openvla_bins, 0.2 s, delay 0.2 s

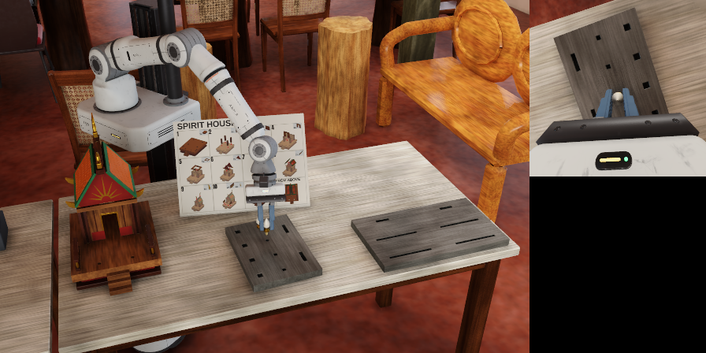R 5 142 1734, 4 99 17, -100 6 -6, 18. Base. Camera 1105, -2 -85 -52

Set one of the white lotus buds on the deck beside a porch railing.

110 127 112 136 103 123 0 128 128 128
